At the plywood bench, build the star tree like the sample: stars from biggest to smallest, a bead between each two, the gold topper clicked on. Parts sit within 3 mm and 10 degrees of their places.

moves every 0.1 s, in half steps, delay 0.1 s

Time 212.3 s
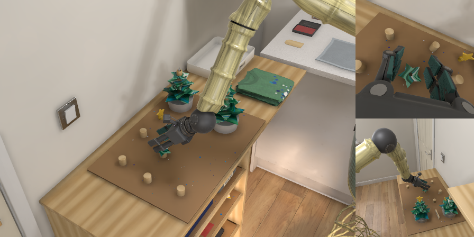C541 R475765531434567533545500589056e567626549

hold
R500502502
R496514504
R492528508500502500500
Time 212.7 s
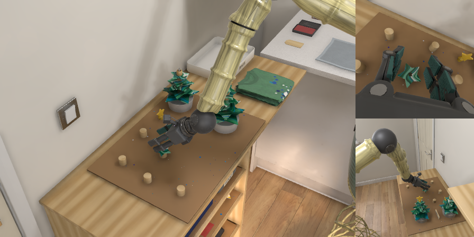C541 R475765531434567534545500589056e567627550

R492532508
R492528506e490524499
R494520504e492518498
R496512502e496512500
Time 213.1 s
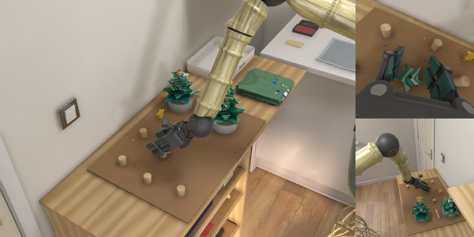C541 R473772533434567535546500589056e565633550

Re498506500
R500502500
R500500500500500500477
hold
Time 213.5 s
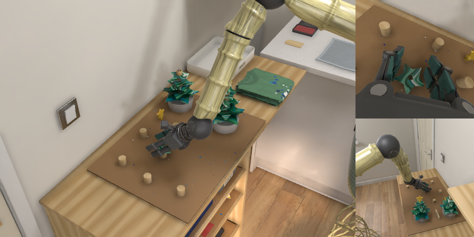C541 R473773533434567535546500589056e564634550

hold
hold
hold
hold
R508478500500502500495
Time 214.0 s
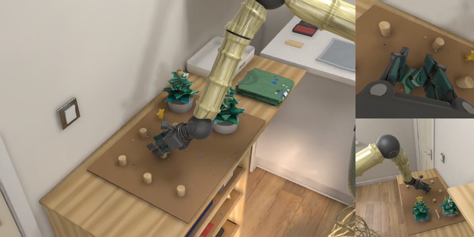C541 R473773533434567535546500589038e564634550

R516456507500506500500
R518446527500516500500e520450499
R519450549500524500500e520452499
R518452567500532500500e520458501
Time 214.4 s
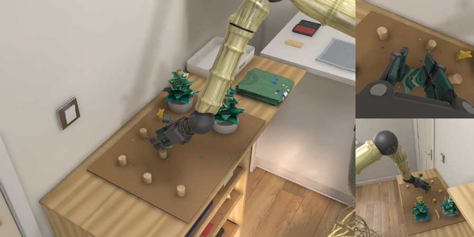C541 R475766536436567538551500586038e567628551

R518452575500536500500e520462505
R520450575500536500500e520464507
R520448577500536500500
R520450577500538500500
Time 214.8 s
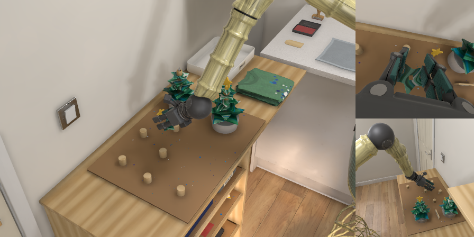C541 R480755551447567552571501571038e572619552

R520450577502538500500
R520448577502538498500
R520450575500536498500
R520450575500536500500
